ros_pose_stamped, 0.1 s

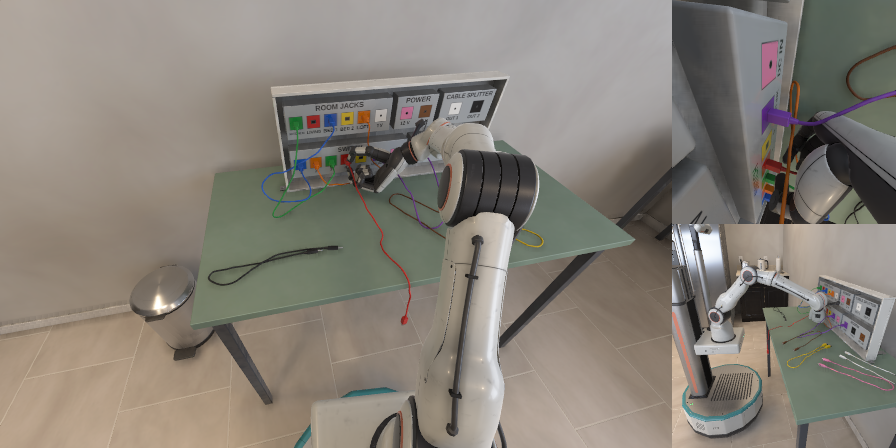R 780 43 100, 35 94 0, 0 0 -100, 7, tips 24 46 155, 25 88 156, 9 62 99, -14 58 89, -30 56 83. Base. Camera 24 148 583, 71 -7 -70, -10 -100 0
pose: {position: {x: 0.7800, y: 0.0428, z: 0.1002}, orientation: {x: -0.697, y: 0.125, z: -0.128, w: 0.695}}
gripper: {position: 0.0072}
thumb: {thumb_x: 0.0245, thumb_y: 0.0461, thumb_z: 0.1547}
index: {index_x: 0.0250, index_y: 0.0877, index_z: 0.1563}
middle: {middle_x: 0.0089, middle_y: 0.0616, middle_z: 0.0993}
ring: {ring_x: -0.0138, ring_y: 0.0582, ring_z: 0.0893}
little: {little_x: -0.0301, little_y: 0.0556, little_z: 0.0829}
base: {forward: 0.0000, left: 0.0000, turn_left: 0.000}

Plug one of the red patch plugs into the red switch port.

pose: {position: {x: 0.7787, y: 0.0427, z: 0.1000}, orientation: {x: -0.697, y: 0.125, z: -0.126, w: 0.695}}
gripper: {position: 0.0078}
thumb: {thumb_x: 0.0246, thumb_y: 0.0453, thumb_z: 0.1549}
index: {index_x: 0.0248, index_y: 0.0882, index_z: 0.1564}
middle: {middle_x: 0.0090, middle_y: 0.0616, middle_z: 0.1023}
ring: {ring_x: -0.0138, ring_y: 0.0582, ring_z: 0.0922}
little: {little_x: -0.0301, little_y: 0.0557, little_z: 0.0844}
base: {forward: -0.0001, left: 0.0000, turn_left: 0.000}
